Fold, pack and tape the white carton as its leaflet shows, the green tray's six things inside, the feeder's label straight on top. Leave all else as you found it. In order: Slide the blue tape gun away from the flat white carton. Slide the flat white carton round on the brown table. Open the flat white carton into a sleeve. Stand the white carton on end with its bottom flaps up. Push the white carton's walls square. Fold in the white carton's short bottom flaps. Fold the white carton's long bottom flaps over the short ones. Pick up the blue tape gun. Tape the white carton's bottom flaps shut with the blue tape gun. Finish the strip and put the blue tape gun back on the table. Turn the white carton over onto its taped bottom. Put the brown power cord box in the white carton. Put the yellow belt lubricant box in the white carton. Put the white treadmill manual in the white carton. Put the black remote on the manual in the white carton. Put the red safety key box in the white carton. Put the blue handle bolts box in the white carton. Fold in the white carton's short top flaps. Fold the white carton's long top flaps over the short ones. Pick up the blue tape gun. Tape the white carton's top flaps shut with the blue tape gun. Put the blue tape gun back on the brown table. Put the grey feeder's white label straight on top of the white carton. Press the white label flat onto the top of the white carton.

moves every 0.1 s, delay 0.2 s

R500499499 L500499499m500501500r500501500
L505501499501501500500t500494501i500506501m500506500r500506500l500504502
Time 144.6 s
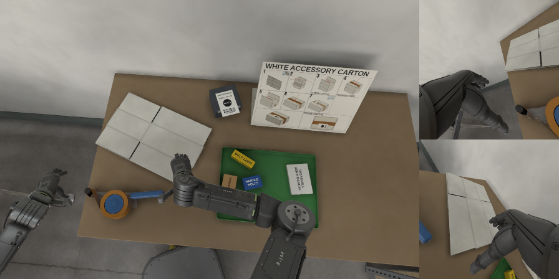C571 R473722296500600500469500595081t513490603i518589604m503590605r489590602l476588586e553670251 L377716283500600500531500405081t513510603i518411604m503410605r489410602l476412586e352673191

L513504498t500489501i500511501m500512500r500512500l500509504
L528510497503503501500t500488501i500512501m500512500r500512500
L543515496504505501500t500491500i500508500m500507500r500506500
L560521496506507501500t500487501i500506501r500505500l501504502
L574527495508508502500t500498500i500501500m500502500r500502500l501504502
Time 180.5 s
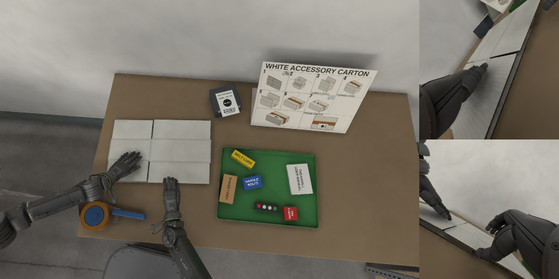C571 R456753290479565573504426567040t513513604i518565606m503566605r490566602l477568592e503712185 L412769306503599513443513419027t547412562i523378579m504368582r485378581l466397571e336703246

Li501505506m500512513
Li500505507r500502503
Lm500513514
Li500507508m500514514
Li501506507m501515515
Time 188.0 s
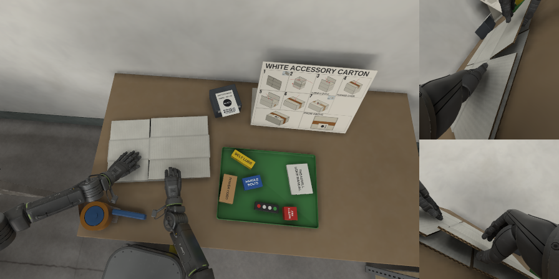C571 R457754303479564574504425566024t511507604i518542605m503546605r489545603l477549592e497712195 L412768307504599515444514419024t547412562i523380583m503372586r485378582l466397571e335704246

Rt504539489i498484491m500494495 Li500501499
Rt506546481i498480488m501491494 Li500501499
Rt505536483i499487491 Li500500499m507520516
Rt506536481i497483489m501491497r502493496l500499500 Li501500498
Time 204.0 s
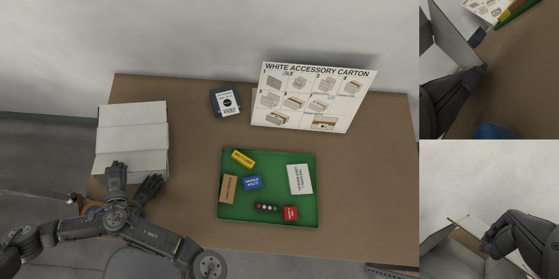C571 R419710298480578559493439579001t512521603i517533602m504537600r489538602l476540592e498691221 L439771282504598517451517414025t547412562i522380582m504371585r485378581l466397571e354713239

hold
hold
R500502500
hold
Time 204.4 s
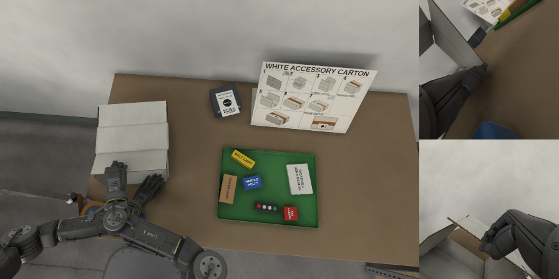C571 R419710298480577560493438578001t513522603i517533602m504537601r490537602l476540592e498691221 L439771282504598517451517414025t547412562i522380582m504371585r485378581l466397571e354713239

Rt505538481i497484489m501491495 Li499506507
Rt502518495i499493496m500496498
Rt500499500i500501500m500500501r500501500 Li500506506
Rt500499500i500501500m500501500l500501500 Li500505506
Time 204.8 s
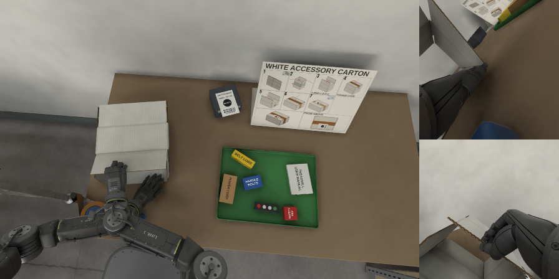C571 R419710298480577561493437577000t512522603i517534602m504537601r490537602l476540592e498691221 L439772282504598517451517414025t547412562i522380581m504371585r485378581l466397571e354713239

Rt500499499i500501500m499502500r500502500l500502500 Li500506506m501529521
Rt500499500i500501501m499503500r500503500l500503500 Li499505506
Rt500498499i500503500m500505500r500505500l500505500
Rt500493500i501517501m500514502r499513500l500513500 Li499505505
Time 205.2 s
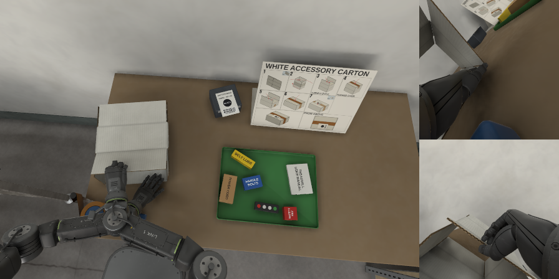C571 R419711298480578559493438578005t513519603i517536603m504538601r490539602l476541592e498691221 L439772282504598518451517414025t547412562i523379582m504371585r485378581l466397571e354713239

Rt500491500i500522501m500518503r500516501l499517500 Li500506506
Rt500492501m500516504r500513500l499515500 Li500505505
Rt500497501i500513500m500510502r501510500l501510500
Rt500502501r500507500l501505500 Lm501528520
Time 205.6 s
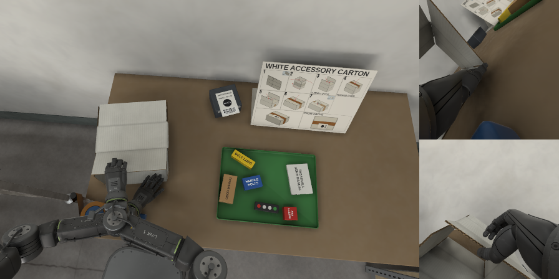C571 R419710298480578559493439579028t512512603i518552605m504553603r489552602l476555592e498691221 L439771282504598518451517414024t547412562i522380582m504371585r485378581l466397571e354713239

Rt500505501m500503501
Rt500506500 Li500504504
Rt500505500 Li500504503
Rt500505500 Li500504503m501527520
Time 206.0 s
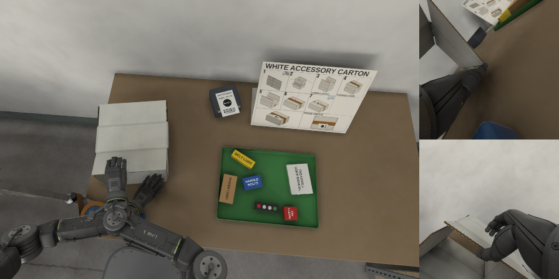C571 R419710298480578559493439579036t512512605i518560605m504560605r489561602l477562592e498691221 L439771282504598518451517414024t547412562i522380583m504371585r485378581l466397571e354713239

Rt500505500 Li500504503
Rt500505500 Li500503502
Rt500505500 Li501502501
Li501502500
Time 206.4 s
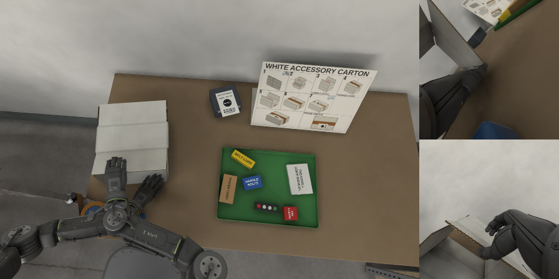C571 R419710298480578559493439579033t513515605i518560605m504561606r489561602l477562592e498691221 L439771282504598518451517414024t547412562i522380582m504371585r485378581l466397571e354713239

Rt500504499 Li501501499m501527520
R500501500499500500500 Li501501499m501527520
R500502496497501501500 Li500502500
R500503490495501502500 Lr501501501
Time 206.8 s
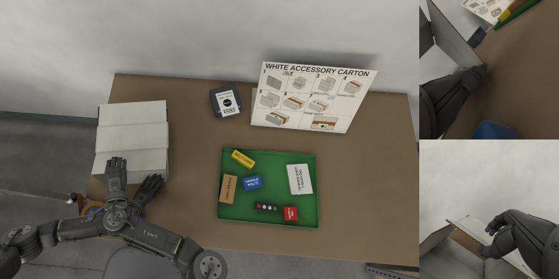C571 R419710298480578559493439579031t513517605i518560605m504561606r489561602l477562592e498691221 L439772282504598517451517414025t547412562i523379580m504370584r485378581l466397571e354713239

R501500482 Li500502501
R503495475t501500500 L497510498r501501502
R508489471t500499501 L497508498i500501502
R516482470e523490486 L497504498
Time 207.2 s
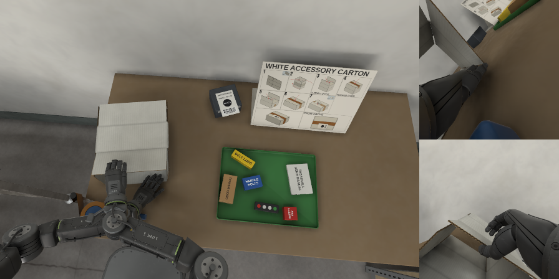C571 R419711295479580556495442581029t513519604i518560605m504561606r489561602l477562592e499691220 L439772282503598517451517414025t547412562i523380579m504370584r485378581l466397571e354713239

R531473472e534480481 L497498498i500501503m500528521r500501501
R546467475e544471472 L498493496r501500500
R560467479e552465460 L499489491i500502504m499526520r500500499
R570471482e554461448 L500488485495498502500i500500501m500525518
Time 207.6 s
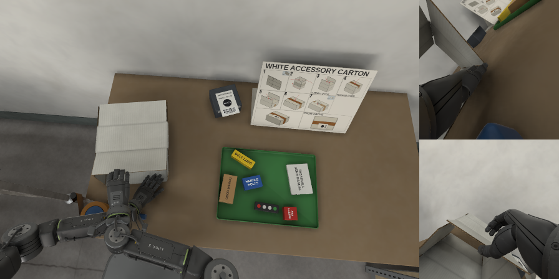C571 R426705286479580556495442581030t513518605i518560605m504561606r489561602l477562592e505689216 L439771282503599516451515414024t547412562i523380581m505372586r485379583l466397571e354713239

R578479485e552460437 L501489478496498502500i500499499
R582488488e545461430 L501489472m501516510
R583499489e536465428 L499488465m501509506
R579507490e526468434 L492485461498500501500m501507503
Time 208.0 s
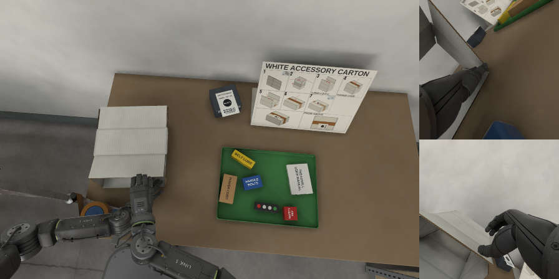C571 R447697281479580556495442581030t513518605i518560605m504561606r489561602l477562592e522678202 L439766278501599514452513413017t547412562i523380582m503386599r486379582l466397571e353713240

R569512491e516476446 L478480462499502500500m501498499
R556514493 L462476467500505499500m500487491
R542513496 L446474475501508499500m500481486
R531511498 L440474482501510499500m500485488
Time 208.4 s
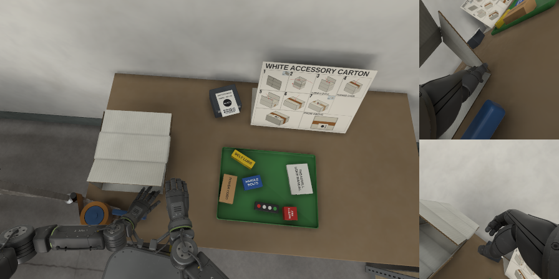C571 R472698278479580556495442581030t513518605i518560605m504561606r489561602l477562592e531667180 L436761267501599513452511413014t547412562i523380581m504392602r486379582l466397571e349714237

R521507499 L445478487501509499500m500490490e439479499
R513505500 L458483491m500495494
R507502500 L475490494500504500500
L487495497
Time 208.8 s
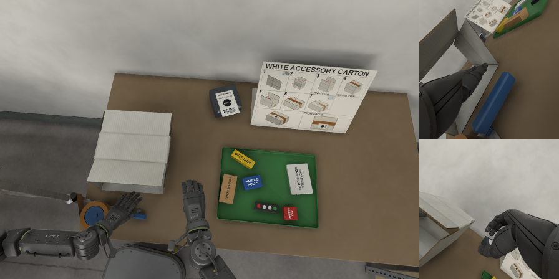C571 R482702277479580556495442581030t513518605i518560605m504561606r489561602l477562592e533665173 L419754261504599514444514418023t547412562i523380581m504373588r486379582l466397571e330710236

R501500499
hold
hold
hold
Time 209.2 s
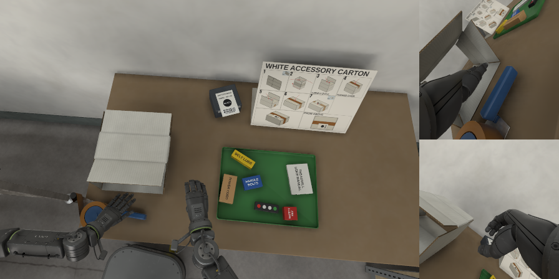C571 R483702277479580556495442581030t513518605i518560605m504561606r489561602l477562592e533664172 L415752260504599514442514420024t547412562i523380581m504372585r486379582l466397571e323707236

hold
hold
hold
R498499499 L498500500
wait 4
Lt505503502i499502503m500500501
Lt518521513i498510511m500507507r500502503l501501500
Lt516546528i496521518m499518514r501511510l503503504
